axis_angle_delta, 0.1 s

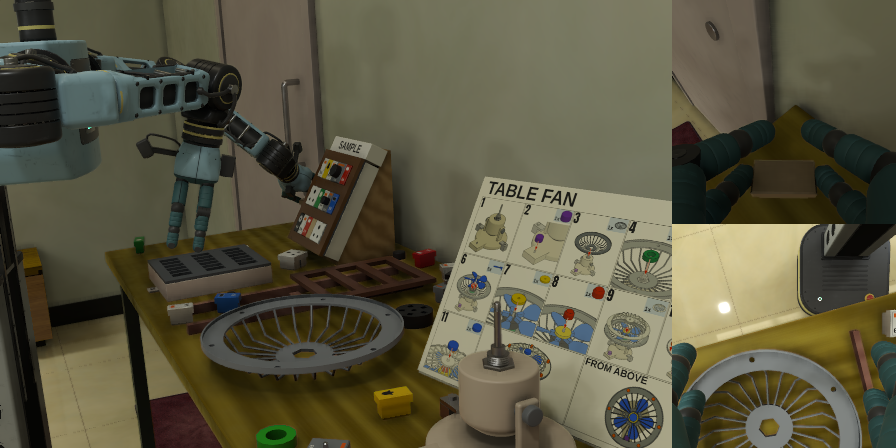R 285 -298 211, -26 0 -97, 0 100 0, 112, tips 19 -66 131, 19 66 131, -19 66 131, -19 -66 131. L 567 541 86, 43 71 -56, 86 -51 0, 16, tips 19 19 129, 19 -14 127, -19 -28 131, -19 29 131. Base. Camera 343 -1472 481, 14 96 -23, 99 -16 -6

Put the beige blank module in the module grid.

right position: 0.0 0.0 0.0
left position: -4.7 -6.1 1.9; rotation: 0.00 0.02 1.00 6.7; gripper: 3.6; thumb: 0.0 0.7 0.2; index: 0.0 -1.3 0.3; middle: 0.0 0.3 0.0; ring: 0.0 -0.4 0.0
